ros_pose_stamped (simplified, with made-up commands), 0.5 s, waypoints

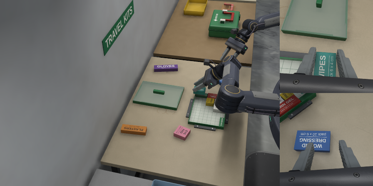R 421 -252 100, 46 54 -70, 77 -64 0, 46. L 548 -27 73, 71 1 -70, 1 -100 0, 38. Base. Camera 398 1289 1117, 25 -73 -63, -96 -28 -6
right_pose: {position: {x: 0.4209, y: -0.2516, z: 0.1004}, orientation: {x: -0.837, y: -0.390, z: -0.348, w: 0.163}}
right_gripper: {position: 0.0456}
left_pose: {position: {x: 0.5483, y: -0.0266, z: 0.0733}, orientation: {x: -0.922, y: -0.003, z: -0.387, w: 0.002}}
left_gripper: {position: 0.0376}
base: {forward: 0.0000, left: 0.0000, turn_left: 0.000}

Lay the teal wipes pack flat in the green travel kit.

right_pose: {position: {x: 0.4207, y: -0.2514, z: 0.1005}, orientation: {x: -0.837, y: -0.390, z: -0.348, w: 0.162}}
left_pose: {position: {x: 0.4996, y: 0.0528, z: 0.0682}, orientation: {x: -0.922, y: 0.002, z: -0.387, w: 0.000}}
left_gripper: {position: 0.0355}
